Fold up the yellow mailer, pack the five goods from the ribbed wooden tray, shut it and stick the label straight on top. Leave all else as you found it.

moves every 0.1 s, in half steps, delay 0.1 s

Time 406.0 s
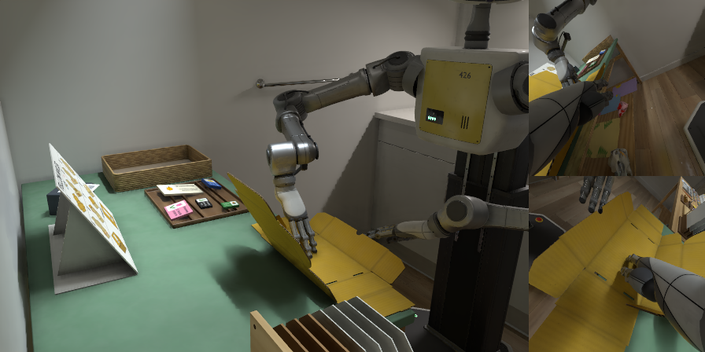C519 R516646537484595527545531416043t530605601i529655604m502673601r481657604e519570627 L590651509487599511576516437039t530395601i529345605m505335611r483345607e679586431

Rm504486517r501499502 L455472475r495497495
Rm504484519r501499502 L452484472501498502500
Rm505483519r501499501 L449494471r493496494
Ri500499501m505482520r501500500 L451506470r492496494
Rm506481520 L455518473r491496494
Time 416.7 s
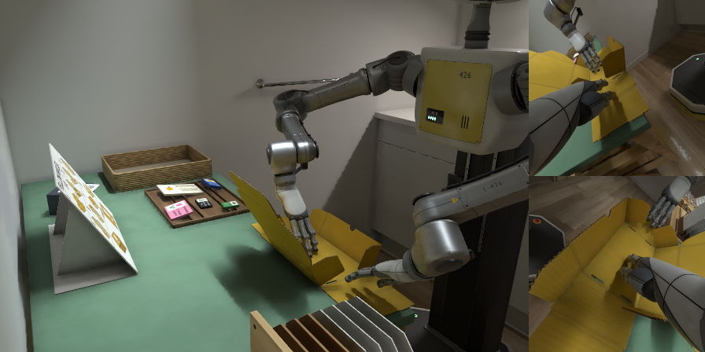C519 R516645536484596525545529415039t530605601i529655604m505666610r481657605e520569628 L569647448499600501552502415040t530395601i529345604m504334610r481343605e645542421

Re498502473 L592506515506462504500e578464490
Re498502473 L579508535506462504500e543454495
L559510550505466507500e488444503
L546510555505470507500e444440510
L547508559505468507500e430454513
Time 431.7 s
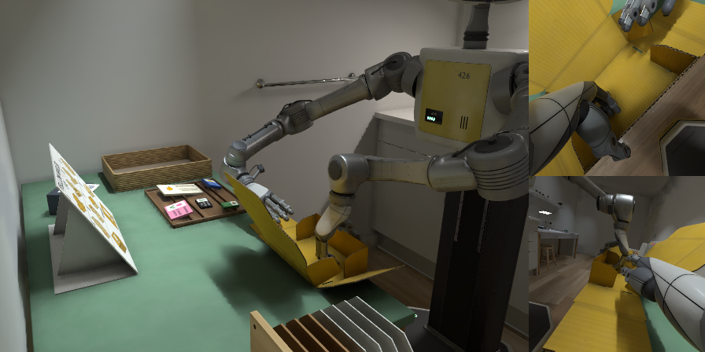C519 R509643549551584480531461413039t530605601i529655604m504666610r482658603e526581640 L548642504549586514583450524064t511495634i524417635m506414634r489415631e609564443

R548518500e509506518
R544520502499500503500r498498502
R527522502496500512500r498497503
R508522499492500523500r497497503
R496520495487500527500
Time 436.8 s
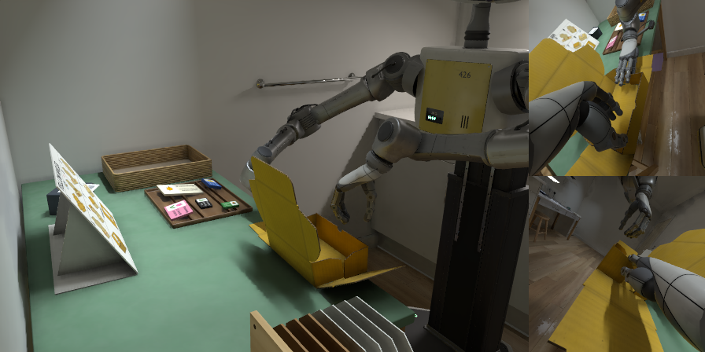C519 R514652546523590463542457420039t531605601i528654605m504666610r481656606e534587651 L555615502511599496592489464032t514474635i525426636m506427635r488426631e627548428

Rr500500499 L492456460508564510500t501496500r500504500
L498456447508558510500t500494499i499505499r500503500
Ri506479519 L505460431507552508500t500499500i500501500
L517472413506536504500t500499500i500499500
L530484399503520501500t500501500
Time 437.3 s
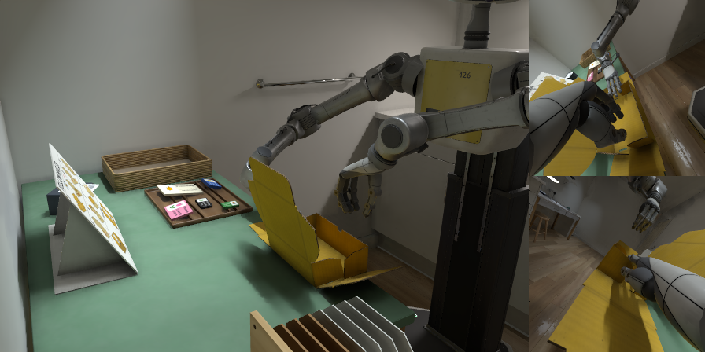C519 R514652546523590463542457420040t530605601i529656603m504666610r480656605e534587651 L555605487500600499560499420021t515468634i525431635m506430635r488430631e637525423

Rr501501500 L540494391500512500500
L545502393499508496500
Rr501499501 L552514399496504495500e555504491
Rr500499501 L554526405493500494500e553500493
Ri505477520r500499501 L554540415493496494500e543506495
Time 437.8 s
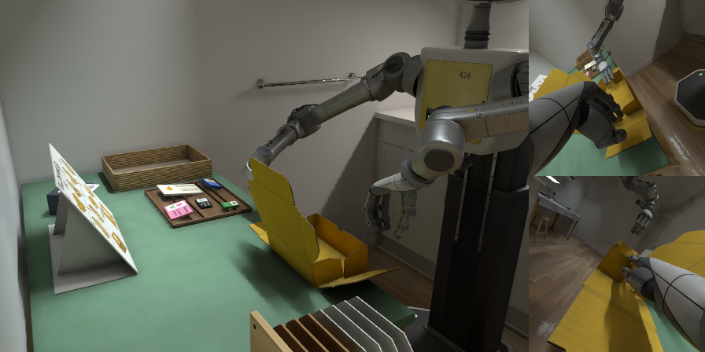C519 R514651546523590463542457420040t530605601i529656604m504666610r482656605e534587651 L567606459500600498553498415022t515469634i525430635m506430635r489430631e656524420

L548552427493496494500
L530570456494500496500
Ri505477519 L511584485497504497500
L501590497
Rr499500500 L499584503498502501500e470546499
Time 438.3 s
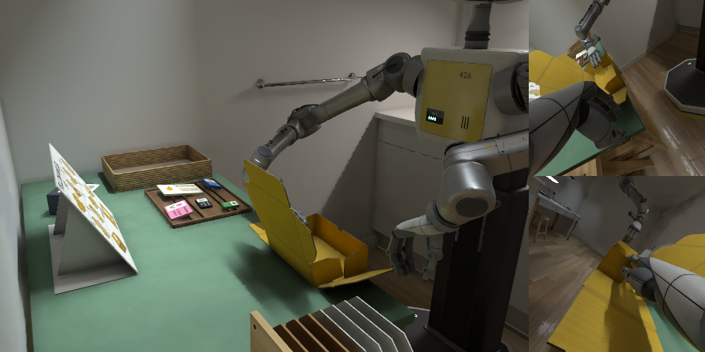C519 R514651546523590463542457420039t530605601i529654605m504666610r481656606e534587651 L576625445504600494553493415022t515469634i525430635m506430635r488430631e662530419

L500550504498502501500e479522502
Ri505478518 L500514504e489510500
Ri504484513 Le496504500
Ri504487511
hold
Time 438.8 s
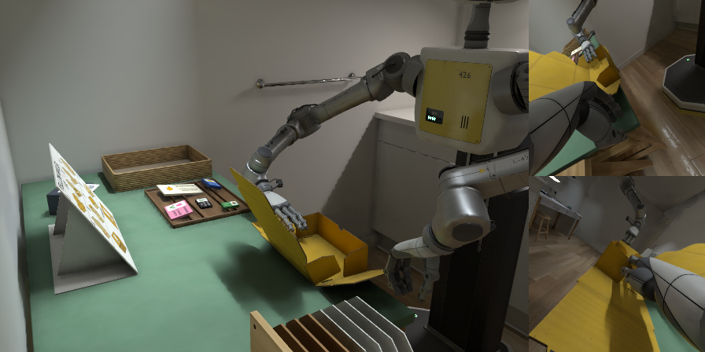C519 R514652546523591465542458420036t530605601i530648612m504666610r481656606e534587651 L576634445504600494552493415022t515469634i525430635m506431635r489430631e658536419

Ri504488511 L499492503t500502500i500498500m501497500r500498500
Ri504488511 L494454502t499505500i500495500m501493500r500495500
Ri503487511 L491412504500502500500t499508500i500492500m501488500r500492500
Ri503489510 L486394512t498510500i500490500m500490500r500490500e505454502
Ri503490509 L476400525503502501500t498510500i500489500m499491500r500489500e495456504
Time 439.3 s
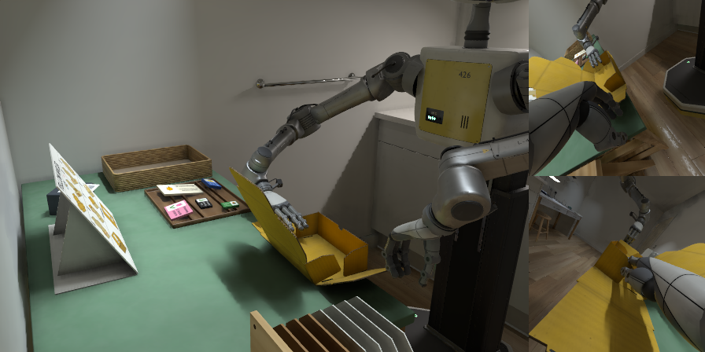C519 R514652547523591465542458420037t530605601i529650610m504666610r481656606e534587651 L574621446503600494551493414037t514475634i525423636m507421635r488423632e660531419

Ri504491508 L461424553505502502500t498511500i500489500m499491500r500489500e470472506
Ri504491508 L451448580507504501500t498510500i500491500m500491500r500490500
Ri504489510 L448464595507502501500i500494500r500494500
Ri504491509 L450474600506500504500
R505518507505498507500t500499501i504492508 L457486606503496503500e434496514
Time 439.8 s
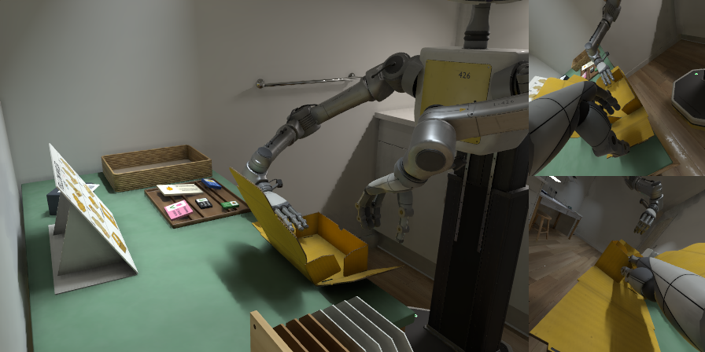C519 R514652547523591465543458420038t531605600i529652608m504666610r481656606e534587651 L562605464501600498550498413065t512490634i525409636m507409635r488408632e652524420

L464496607503492501500e431494517
R507516506i503491509 L467506610501486502500e432498519
R507516506 L473514608498476501500e435506520
L488526589496462495500e451548513
Ri503491508 L501536566495448493500e472584505
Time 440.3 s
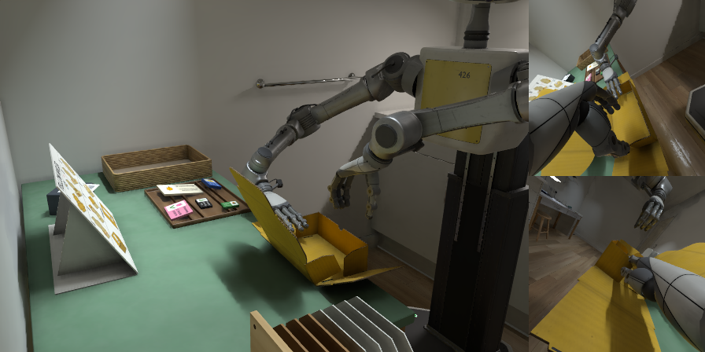C519 R514653547523591465542458420039t530605601i529654606m504666610r481656606e534587651 L553606493503600498562497422066t512490634i525408636m507408635r488408632e634523425

Ri503491508 L509540548495440493500
L513542538495436493500
Ri503491508 L515546533493434492500
L515546531493434492500
L504542520494444491500
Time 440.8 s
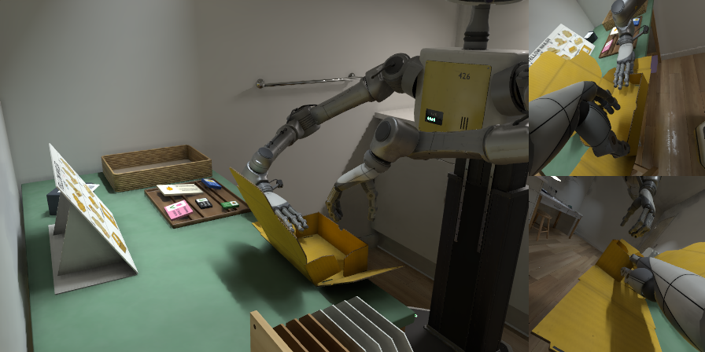C519 R514653547522591465542459419038t530604601i529651607m504666610r481656606e534587651 L555617505514599497594486470066t512490634i525408636m507408635r488408632e626545428

Ri503493507 L491538506497456493500
Ri504494507 L486536497500462494500
L485536495500464494500
L485536495498464494500
Ri503493508 L483540496498464494500e477528524
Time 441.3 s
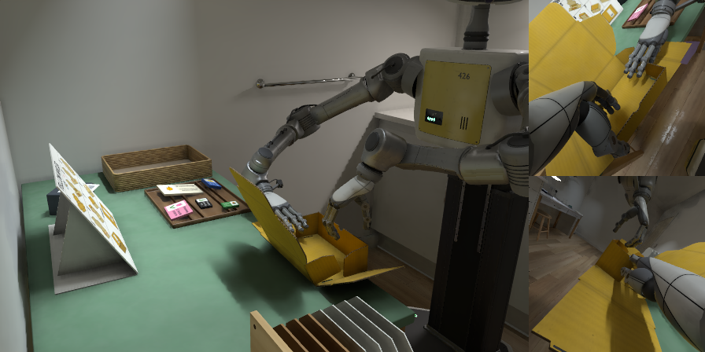C519 R514653547522591466543459419039t530604601i529654605m504666610r481656606e534587651 L552628506521598503597479510066t512490634i525408636m507408635r488408632e619559434

L481546495500474494500
Ri504494507 L482550492501490491500
L488540492503498481500
L491524495506500472500
Rt500501500 L495520498509500468500
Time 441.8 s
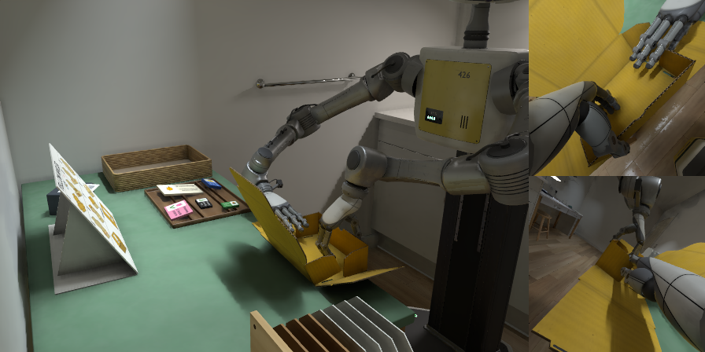C519 R514653547522591465543459419041t530604601i529656603m504666610r481656606e534587651 L548639504533594508591466524066t512490634i525408636m507408635r488408632e614565439

L497526499509500468500
L500518500505500481500
Rt500501499 L504512499t501495500
L506512498500500496500t500495500i500502500m500501500r500502500
Lt501490500i500505500m500502500r500506500
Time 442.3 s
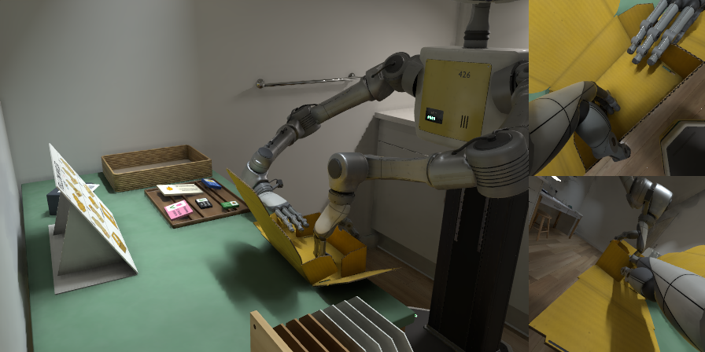C519 R514653547522591465543459419041t530604601i529656603m504666610r481656606e534587651 L548642504548587513584451522068t511495634i524411635m507409635r488408632e608563443

Rt500499501 L506512500t501485500i500507500m500503500r500507500
Lt501488500i500503500
Ri503491509 Lt500493501i500499500m500498501
R505498502t500501499 Lt500496501i500497500
R505480502i503491509 Lt500497501i500497500m500497501
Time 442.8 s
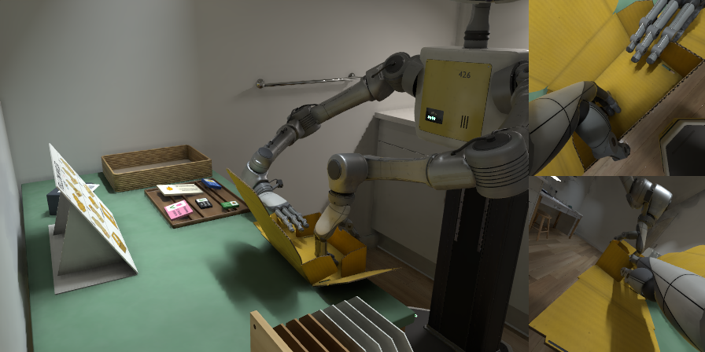C519 R514653547522591466543459419040t530604602i529654605m504666610r481656606e534587651 L548642505549586513583449522062t511494633i524417635m507413634r488415632e608563443

R505460502504498505500i503493507 Li500496500m500496501
R503442501503498501500t500500499i503497503 Lt500495500
R493442505505500491500t500501499i499505496e481466501 Lt500495500
R485454510511502478500i497508492e478470487 Lt500496500
R482468514513504473500
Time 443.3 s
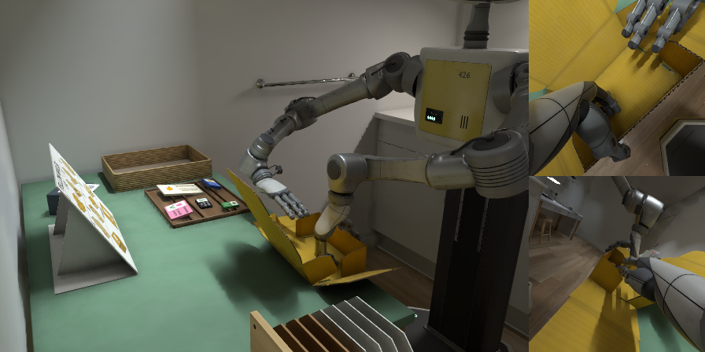C519 R514641549526592470541461418038t530605601i531650610m504666610r481656606e531580654 L548642505549586513583449522064t511495633i524416635m506413634r488415632e608563443

R482476514513504473500i499503496 Li501496501
R482478514513504473500 Lm500495501
R482478514515504472500i500501499 Lt500497501
R489484509510502481500
hold
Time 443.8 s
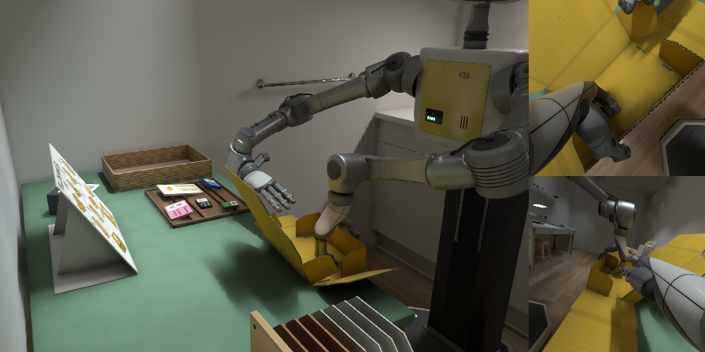C519 R509634553547586479528463412039t531605601i529655604m504666610r481656606e527576649 L548642505549586513583449522065t511496634i524417635m507414634r488415632e608563443

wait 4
R501500497
hold
R501500497
hold
hold
R499524507500502500500
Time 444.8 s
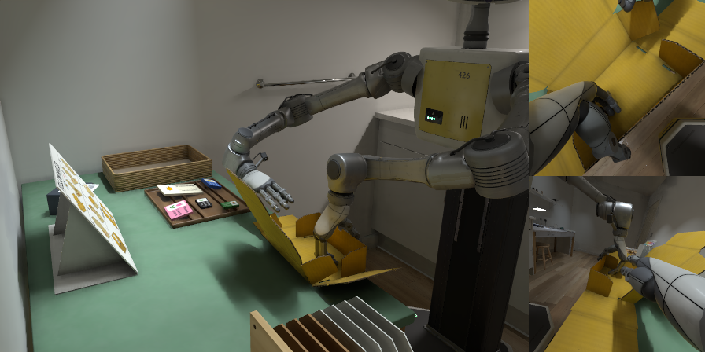C519 R509634553548585480528463411039t531605601i529655604m504666610r481656606e527576648 L548642505549586513583449522066t511497634i524417635m507413634r488415632e608563443

R498548512500504500500
R507548506e507520491
R518536497
R532524489
R544518486
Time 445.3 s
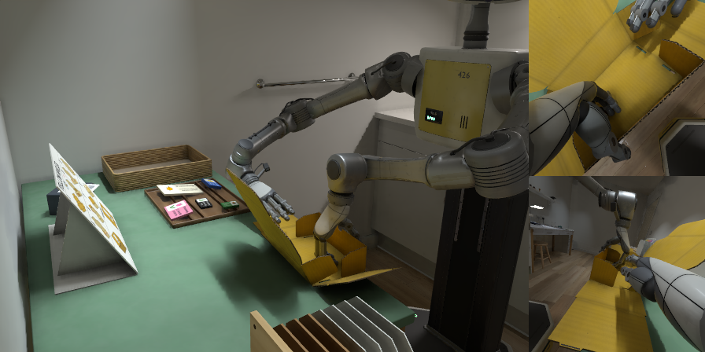C519 R511645554548585479526463411039t531605601i529655604m504666610r481657605e529580647 L548642505549586513583449522066t511497634i524417635m506413634r488415632e608563443

R548516491
R543516495501500502500
R526516496496500512500
R509518496490500523500
R496516495486500529500
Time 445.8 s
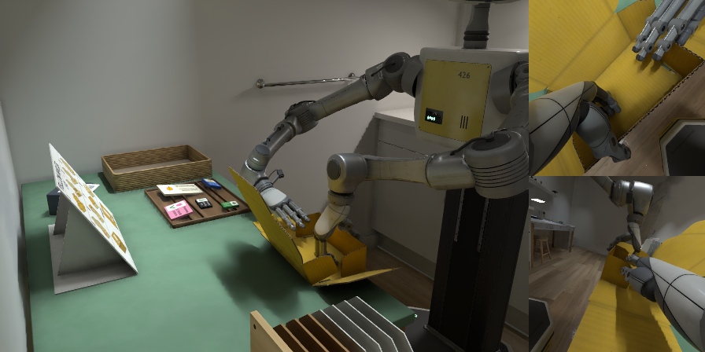C519 R520650552542588477529463412039t531605601i529655604m504666610r481656606e532583651 L548642505549586513583449522066t511497634i524417635m506413634r488415632e608563443

R490516496485498532500e510506513
R490518496487498531500
R492524497489500526500i500497504
R497520499494500517500i501496505
Ri502495507 Lt501495500
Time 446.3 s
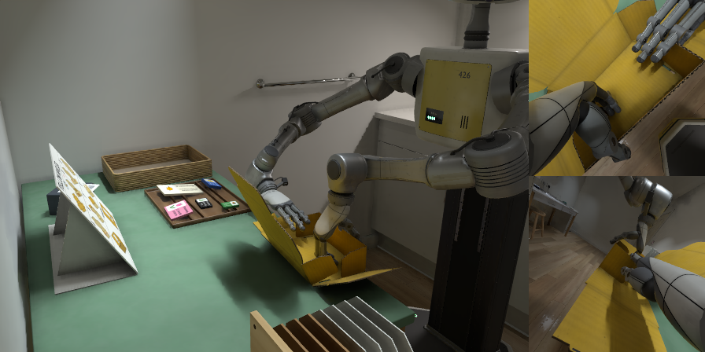C519 R516653550520591465538460417043t531605601i527662595m504666610r481656606e535585656 L548642505549586513583449522066t511496634i524416635m507413634r488415632e608563443

Ri503493509 Lm500496501
Ri504491512
R503508503i504490513
R503490503i505490513
R501472508506498504500i505489513 L504510499t500497500
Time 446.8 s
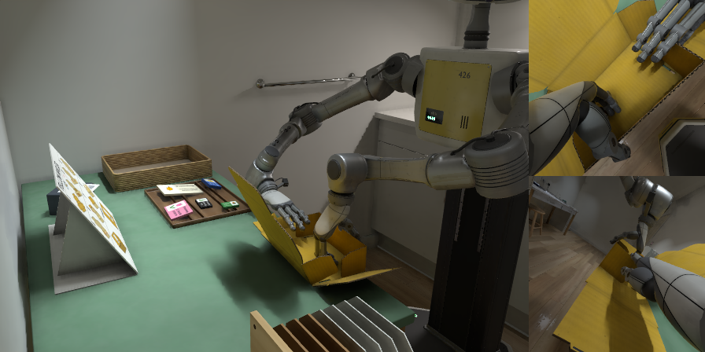C519 R516653550519591464538459417042t531605601i527660598m504666610r481656606e536586656 L548642505549586513583449522064t511495633i524417635m507413634r488415632e608563443

R488462529512500508500i504491511
R473456552517502510500i502492508 L504510499501502497500
R465458564520502511500i499500500e488434535
R460466566520502511500i497505494e488434529 L504512499
R457478565522502513500i497507493
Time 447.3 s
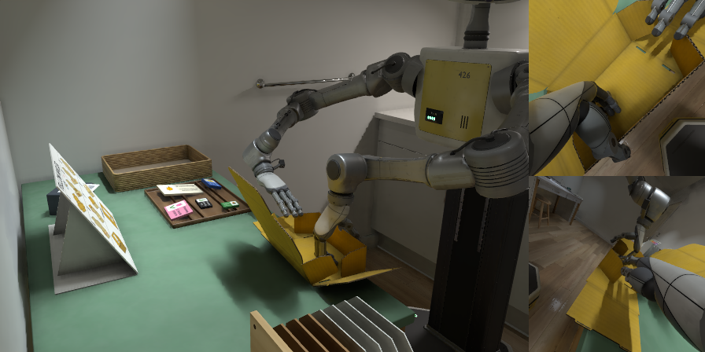C519 R510643562511597476540474412036t531605601i531649611m504666610r481656606e533573664 L548642505549586513583449522064t511496633i524417635m506414634r488415632e608563443

R455492559527502513500 L504512499501502497500
R456514541531500513500i500502498 L504514499
R465530514530500511500
R488526475518500508500 L504514499501502497500
R512512444508500503500
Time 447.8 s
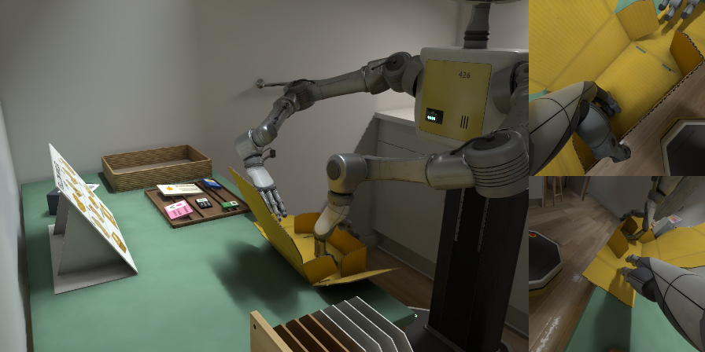C519 R498645574500600501540500409039t531605601i529655605m504666610r481656606e530564664 L548642505549586512583449522064t511496633i524418635m506415634r488415632e608563443

R522506433
R524506432
R528510437
R531512442m501500500
R530516445e492516464
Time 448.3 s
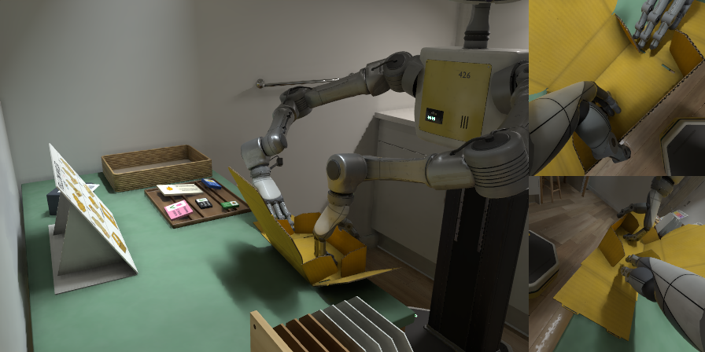C519 R504648557499600503540503409039t531605601i529655604m504666610r481656606e526569653 L548642505549586512584450521064t511496633i524418635m506415634r488415632e607563443

R529514449r500501499
R519508467
Rr500501499
L504514499
hold
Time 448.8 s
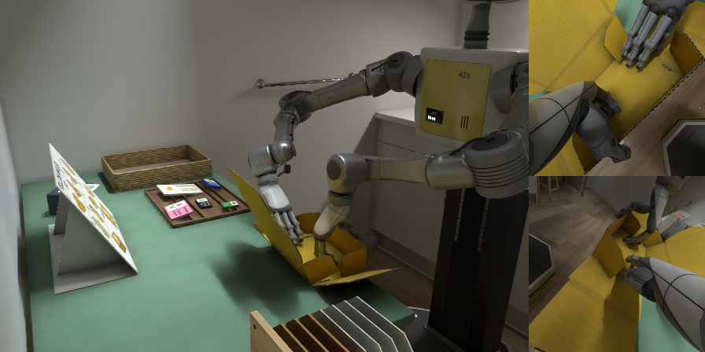C519 R509651548499600502540502409039t531605601i529655604m505666610r481657605e525573647 L548642505549586512584450521064t511496633i524418635m506415634r488415632e607563444

R500500500
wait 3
Rr499500500
hold
hold
R501496502
R507476512r498500500
R512454523498500501500
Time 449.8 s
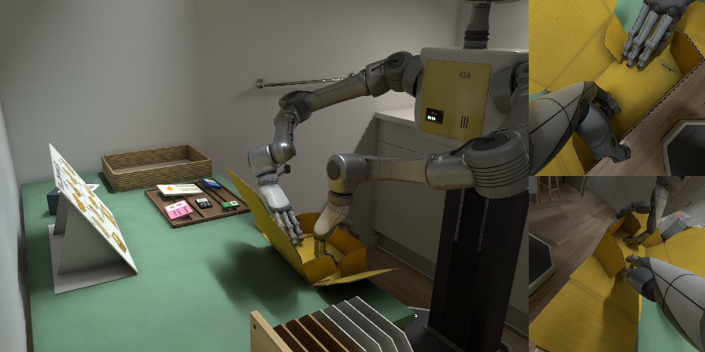C519 R509650549499600502541502409039t531605601i529655604m505666610r481657605e525573647 L548642504549586512584450521064t511496633i524418635m506415634r488415632e607563444

R510436530495500498500r499500499
R506430530491500493500
R497444520487502484500r501500500
R493462509485502474500
R490482502485502467500
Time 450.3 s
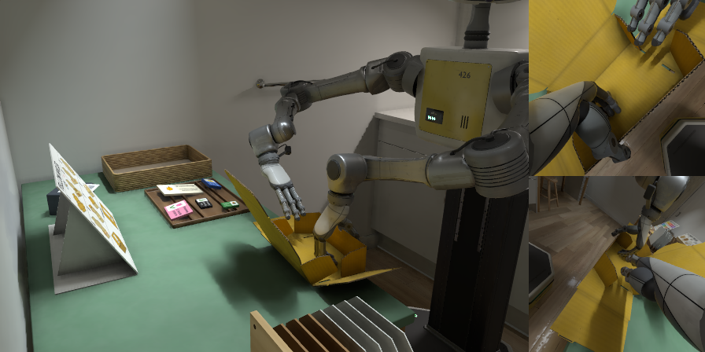C519 R511635555504600495540494409039t531605601i529655604m505666610r480657605e527564658 L548642505549586512584450521064t511496633i524418635m506415634r488415632e607563444

R490498496488502466500
R490506491490502465500
R490508491490504465500
R493510492492504464500
R495510493491502467500
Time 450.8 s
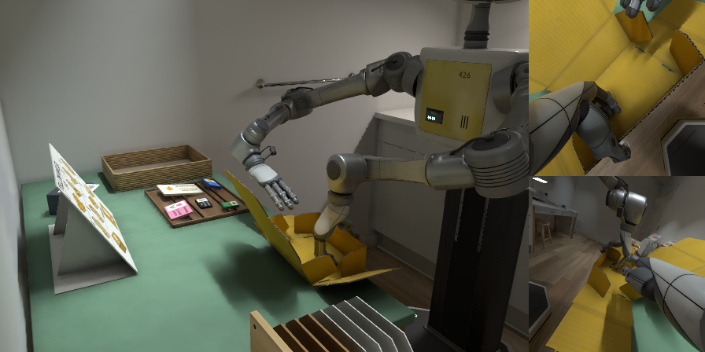C519 R509633554534592483532471410039t531605601i529655604m505666610r481656605e527571654 L548642505549586512584450521064t511496633i524418635m506415634r488415632e607563443

R498508494494500481500
R499502496500500494500
hold
R502500499
R500500506502500506500e499488507
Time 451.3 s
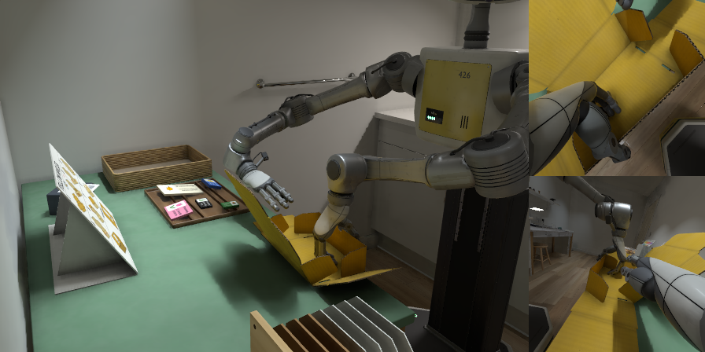C519 R509634553548585479526463411039t531605601i529655604m505666610r481656605e527576649 L548642505549586512584450521064t511496633i524418635m506415634r488415632e607563443

R498490542508500529500e504458552
R497480577513498553500e515426595
R501486594518498560500
R507500592520496555500
R516524576521496537500
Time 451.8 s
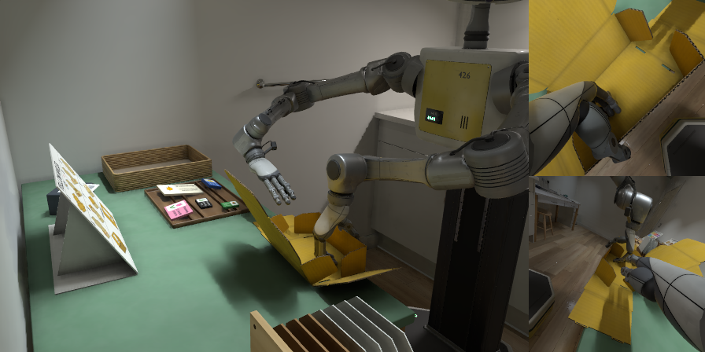C519 R507633568518598488536482409039t531605601i529655604m505666610r481656605e530563666 L548642505549586512584450521064t511497633i524418635m506415634r488415632e607563443

R524548555521498520500
R529562508515500509500
R533560463
R531538444
R530514445
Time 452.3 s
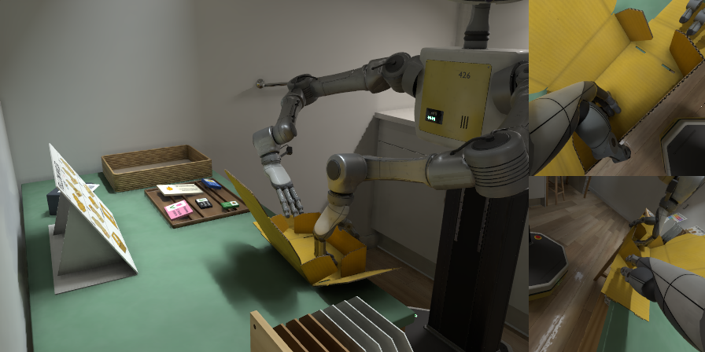C519 R513645577499600502539502408039t531605601i529655604m505666610r481656605e534562671 L548642505549586512584450521064t511496633i524418635m506415634r488415632e608563443

R526504446
R520506449
R517510450m500501499
R514512449m499501499
R514512449
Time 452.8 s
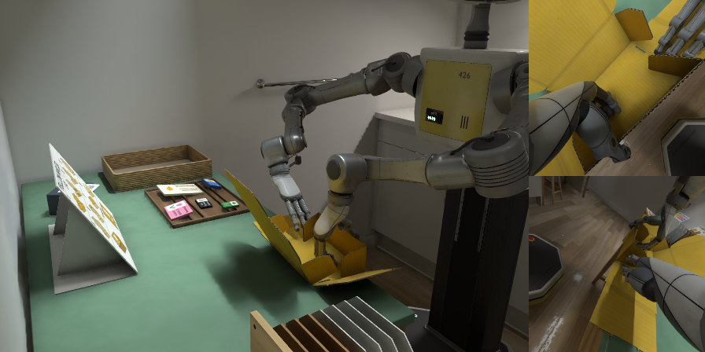C519 R519648563499600502539502408039t531605601i529654605m505666610r481656605e531570663 L548642505549586512584450521064t511496633i524418635m506415634r488415632e607563443

R511512452e488520460
R508508471
hold
hold
hold
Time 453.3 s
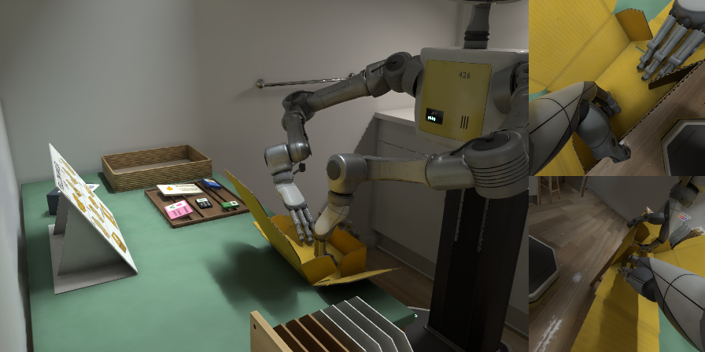C519 R521651554499600502539502408039t531605601i529655605m504666610r481656605e529574655 L548642504549586512584450521064t511496633i524418635m506415634r488415632e607563443

Ri501501499
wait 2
R499494498
R493472503
R483446507
R478430511495500498500
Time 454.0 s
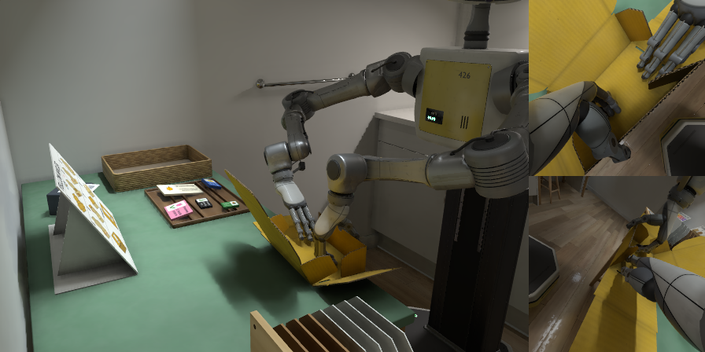C519 R520648554499600502539502408039t531605601i529655604m504666610r481656605e529572656 L548642504549586512584450521064t511496633i524418635m506415634r488415632e607563443

R474426510488500492500
R473442507484500483500
R473466502485502474500
R474488495487502468500i499499500
R479502491489502468500
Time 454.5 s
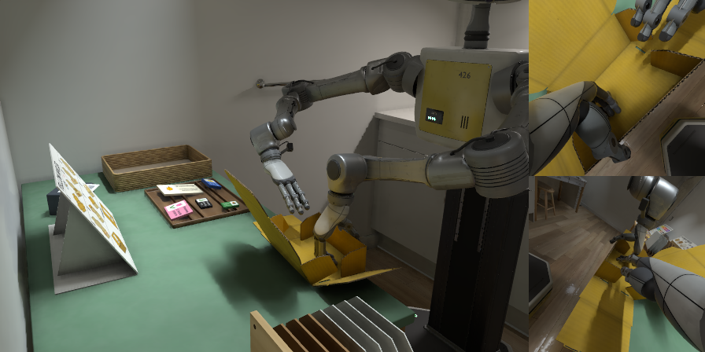C519 R514632556510599491538488408040t531605601i529656604m504666610r481656605e528565660 L548642505549586512584450521064t511496633i524418635m506415634r488415632e607563443

R482508492491502467500
R482510492490502465500
R481510490490504465500
R484510492492504469500i500500501
R491508495495502483500
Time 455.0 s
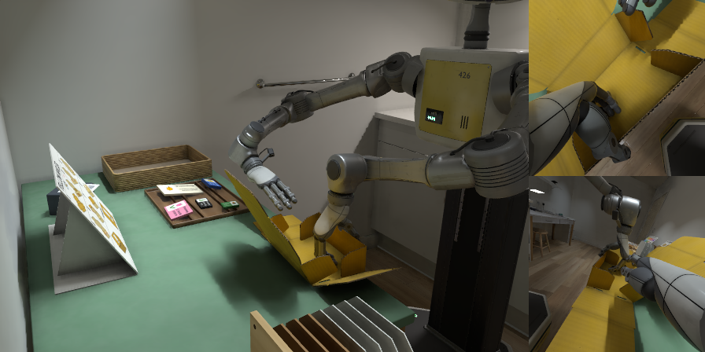C519 R509633553541589480529467410039t531605601i528655604m504666610r481656605e528574652 L548642505549586512584450521064t511496633i524418635m506415634r488415632e607563443

R499504498500500494500
hold
hold
R503524497
R504548494e502520478
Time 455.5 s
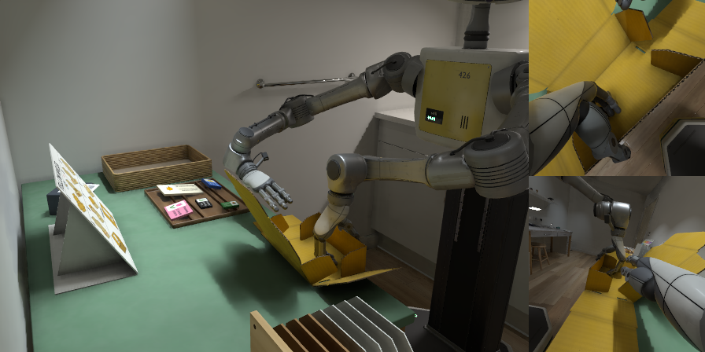C519 R509634553548585478525463411039t531605601i528655605m504666610r481656605e528577649 L548642505549586512584450521064t511496633i524418635m506415634r488415632e607563443

R513550495
R520536496
R533528497
R542524498r496496505
R544524502r496493509
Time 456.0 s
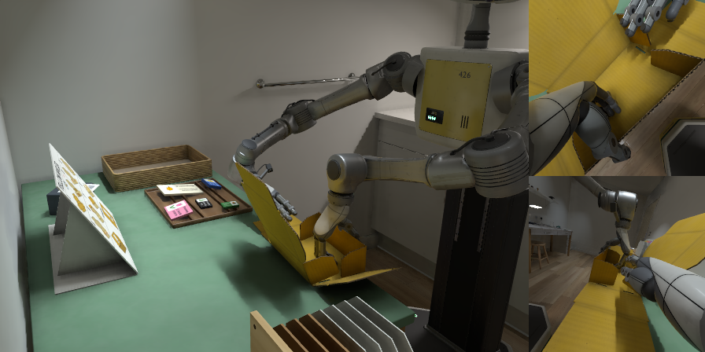C519 R513644552548585477526461411039t531605601i528655605m504666610r485662598e530582648 L548642505549586512584450521064t511496633i524418635m506415634r488415632e607563444

R541526505504500500500r495492510
R524526501500500511500r495491511
R506526498495500524500r494491511
R492522497492500529500r493493509e506500515
R488524498492500529500r493492510e507500512
